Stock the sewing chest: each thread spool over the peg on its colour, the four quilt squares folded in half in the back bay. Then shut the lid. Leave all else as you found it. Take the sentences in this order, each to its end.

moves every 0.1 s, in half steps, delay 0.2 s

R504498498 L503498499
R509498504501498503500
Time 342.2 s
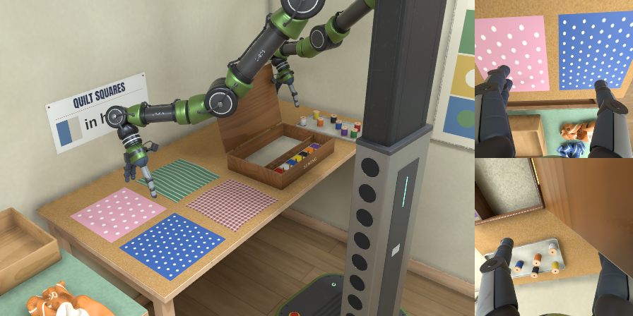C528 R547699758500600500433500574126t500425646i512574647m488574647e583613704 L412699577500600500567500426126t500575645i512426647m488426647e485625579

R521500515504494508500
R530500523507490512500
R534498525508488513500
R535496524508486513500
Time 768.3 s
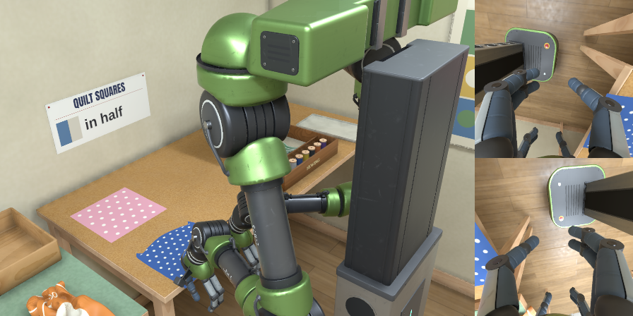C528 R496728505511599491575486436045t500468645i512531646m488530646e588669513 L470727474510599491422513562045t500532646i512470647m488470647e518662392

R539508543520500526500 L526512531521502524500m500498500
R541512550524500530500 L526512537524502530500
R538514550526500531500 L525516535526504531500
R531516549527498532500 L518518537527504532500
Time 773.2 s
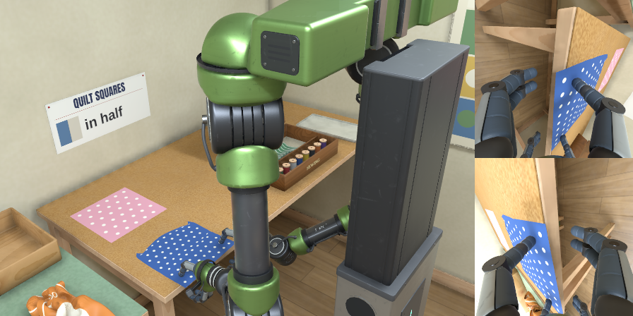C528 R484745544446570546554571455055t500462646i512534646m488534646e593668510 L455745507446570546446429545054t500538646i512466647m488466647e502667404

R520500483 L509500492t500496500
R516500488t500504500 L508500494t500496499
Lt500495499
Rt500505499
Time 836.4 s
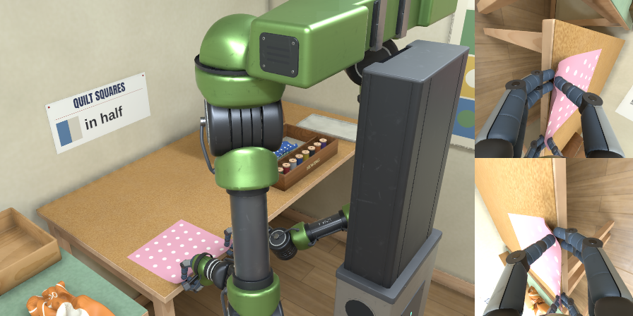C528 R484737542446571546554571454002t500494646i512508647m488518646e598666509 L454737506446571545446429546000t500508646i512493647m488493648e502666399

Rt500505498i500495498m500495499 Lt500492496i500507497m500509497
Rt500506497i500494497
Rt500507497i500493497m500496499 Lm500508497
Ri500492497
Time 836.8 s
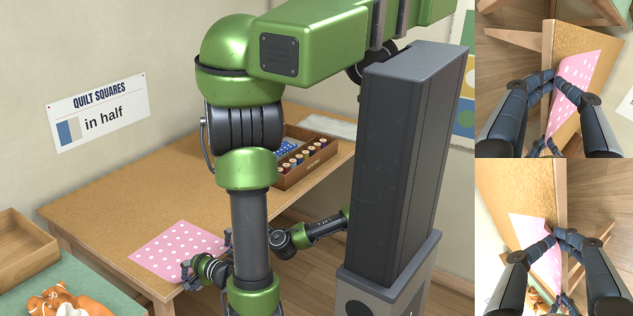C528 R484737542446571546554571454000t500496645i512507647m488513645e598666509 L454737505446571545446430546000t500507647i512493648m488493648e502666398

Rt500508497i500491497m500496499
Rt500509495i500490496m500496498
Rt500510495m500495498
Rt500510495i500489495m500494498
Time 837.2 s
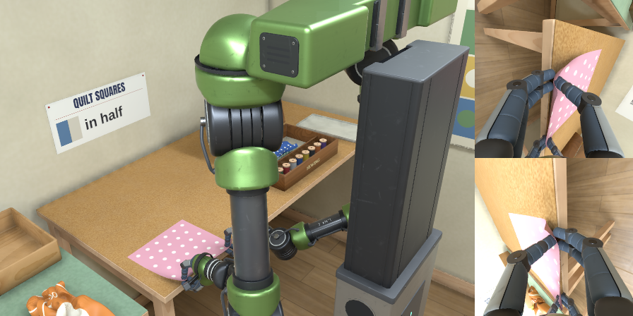C528 R484737542446571546554571454000t500496645i512507647m488512645e598666509 L454737505446571545446430546000t500507646i512493648m488493648e502666398

Rt500511495i500488495
Rt500511494m500494498
R500496500t500512493i500487494m500493497 L499496501
R500488500 L500488503
R499478499499500499500 L497478506499500499500
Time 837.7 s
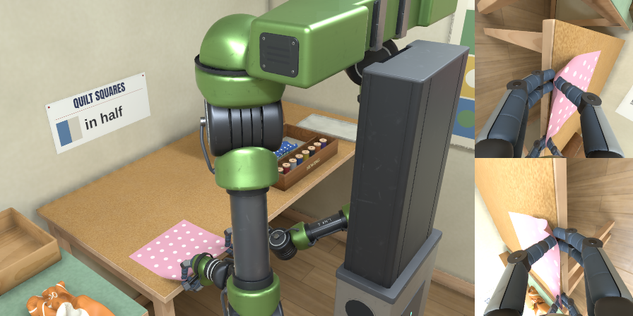C528 R484737542446571546554571454000t500498644i512507647m488511645e598666509 L454737505446571545446430546000t500507646i512493648m488493648e502666398

R499466499497500497500 L495464509
R496460499496500496500 L493458510497500497500t500491496i500508497m500509497
R492454503497500495500 L491454510496500496500t500490495i500508496m500509496
R488454508497500495500 L488452511497500495500t500489495i500509496m500510496
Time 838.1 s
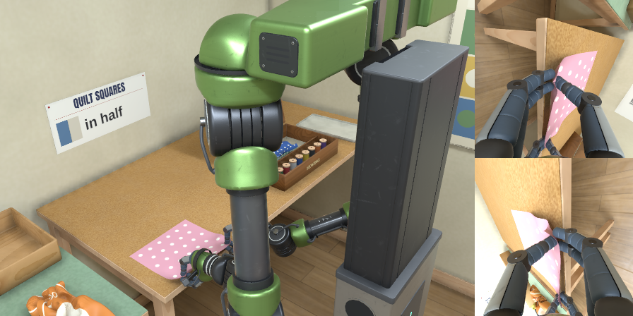C528 R484733542447572545555570454000t500499643i512507646m488510645e599666509 L453734507447572545445430546000t500507646i512494648m488493648e502666398

R484454512497500495500 L485452514497500495500i500509496
R484458515496500496500 L484456512497500495500t500488494i500510496m500511495
R484464515 L485464511t500487494m500512495
R488474511 L489474509497500497500t500486493i500511495
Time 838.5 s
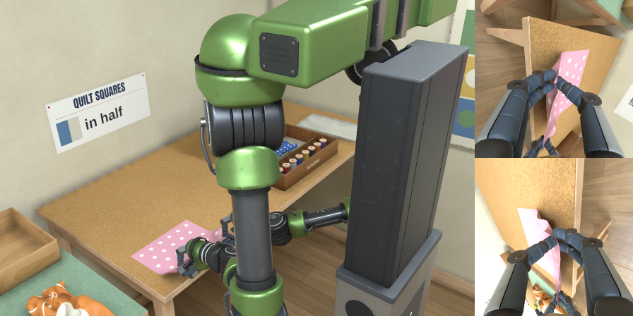C528 R482726543449574543557567452000t500499643i512507646m488510645e600665508 L451726509449574543443433547000t500507646i512494647m488494648e504666397

R492484506 Lt500485493m500513494
R497492503 L497492503t500485492i500512494m500513494
Lt500484492m500514494
Lt500483491i500513494m500514493
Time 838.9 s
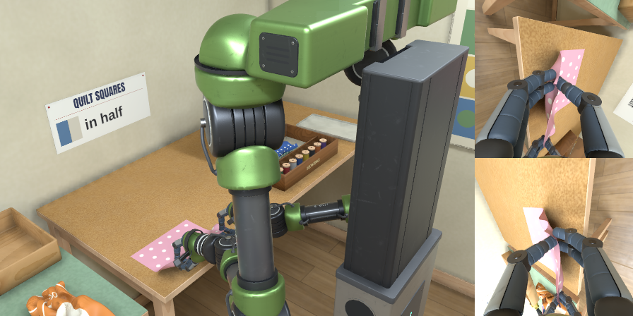C528 R480723545450575543557566451000t500499643i512507646m488510645e600665507 L449723510450575542442434549000t500507646i512495647m488495648e505666397

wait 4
R497488503498500496500 L496488502499500499500
R493476507497500495500 L492476506497500497500
R486456512495500493500 L485458511494500495500
R482442514494500492500 L481442515494500492500
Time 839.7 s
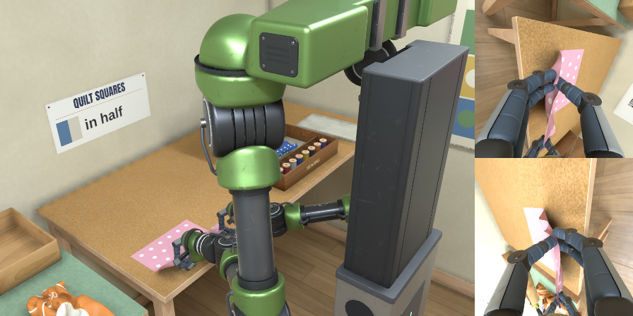C528 R480722545450575542558566451000t500499643i512507646m488510645e600665507 L449722510450576542442435549000t500506646i512495647m488495647e505666398

R480432517492500490500 L480432517492500490500
R480428517492500490500 L481426518492500490500
R480426517490500491500 L481426515491500489500
R481424515491498489500 L484424515491500489500
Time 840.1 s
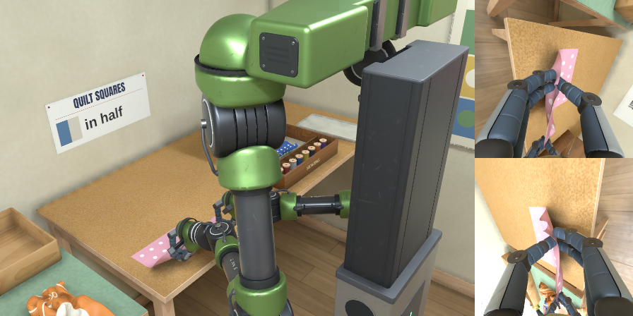C528 R477714547453579540560561449000t500499643i512507646m488510645e598666506 L447714512453579539439439551000t500506646i512495647m488495647e506666399

R482424514491498489500 L484424515491502489500
R484424512492498490500 L484424515492502490500
R485422514492500490500 L484424512491500492500
R486422512492500490500 L485422511491500492500
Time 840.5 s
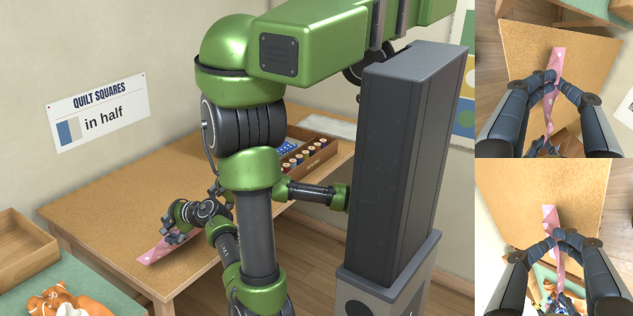C528 R474703550458583536564555446000t500499643i512507646m488510645e593667505 L444703515458583536436445553000t500506646i512495647m488495647e506668404

R489422509491500489500 L489422509491500489500
R492422506491500489500 L493422507491500489500
R496422502492500490500 L496422504492500490500
R499422501492500490500 L499422501491502492500
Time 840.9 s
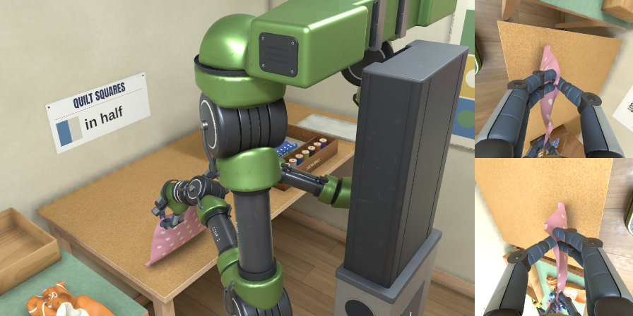C528 R471690552462587532566549444000t500499643i512507646m488510645e586669505 L441691517462587532433451556000t500506646i512495647m488495647e504669411

R501422499494500492500 L501422499493500493500
R501422499494500492500 L501422499494500492500
R503422497494500492500 L503422497494500492500
R503422497494500492500 L503422497494500492500
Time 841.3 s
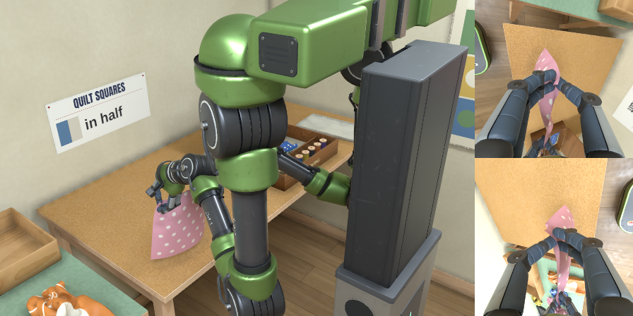C528 R471678553467590528569543442000t500499643i512507646m488510644e578670507 L440678518467590528431457558000t500506646i512495647m488495647e502670419

R503422497494500492500 L504422496493500493500
R505422497494500492500 L504422496493500493500
R505432497494500495500 L505432497494500495500
R505446497496500496500 L505446497497500495500
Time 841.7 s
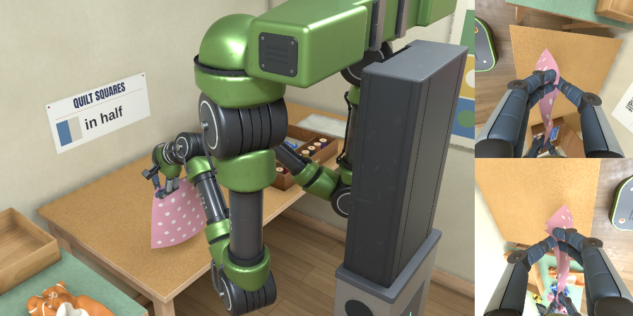C528 R471666552471592525571538440000t500499643i512507646m488510644e568670510 L441666517471592525429462559000t500506646i512495647m488495647e498670428

R504466496497500497500 L505466497
hold
L503492497499500499500
hold
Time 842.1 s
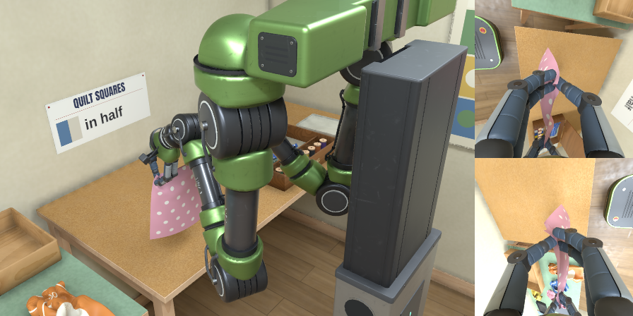C528 R472657552474594522572535439000t500499643i512507646m488510644e560669512 L441657517474594523428465560000t500506646i512495647m488495647e494669436

hold
hold
hold
hold
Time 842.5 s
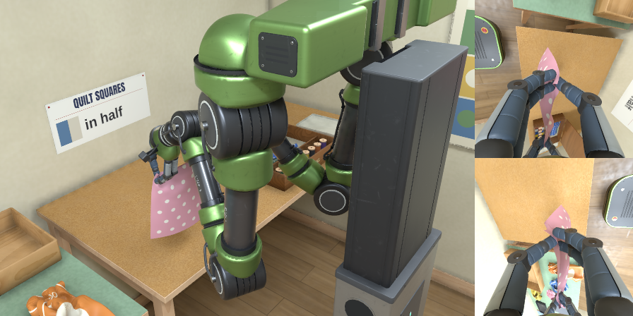C528 R472656552474594522572534439000t500499643i512507646m488510644e559669512 L442656517474594522428466561000t500506646i512495647m488496647e494669437

hold
B501496500
B502491500
B504484500
R506500505 B506478500
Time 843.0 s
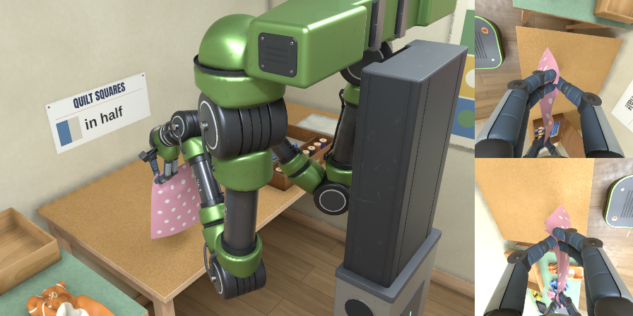C528 R472656552474594522572534439000t500499643i512507646m488510644e559669513 L442656517474594522428466561000t500506646i512495647m488496647e494669437

B508472500
B510466500
B511461500
B513456501
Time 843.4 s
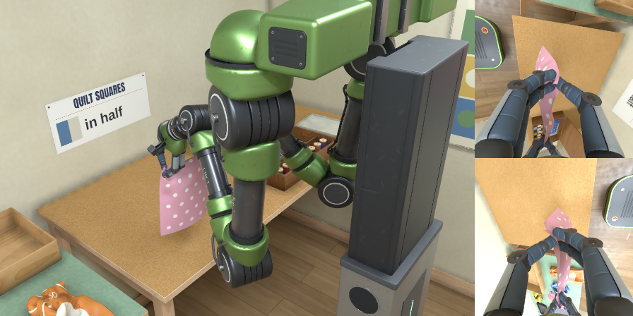C528 R476656562474594522572534439000t500499643i512507646m488510644e563669521 L446656527474594522428466561000t500506646i512495647m488496647e498669446

B514451501
B515447500
B516443500
B517439500
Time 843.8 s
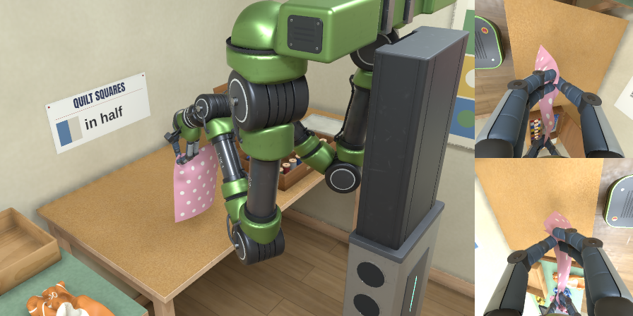C528 R485656581474594522572534439000t500499643i512507646m488510644e571669539 L454656546474594522428466560000t500506646i512495647m488496647e506669464

B518436501
B518434501
B519432500
B520431500
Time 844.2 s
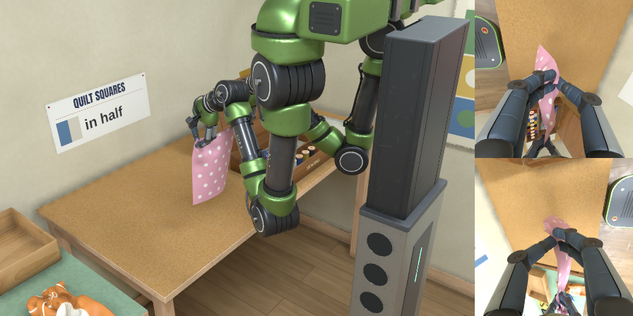C528 R496656606474594522572534439000t500499643i512507646m488510644e582669564 L466656571474594522428466560000t500506646i512495647m488496647e517669488

B520430501
B520430501
B520430500
B519431500
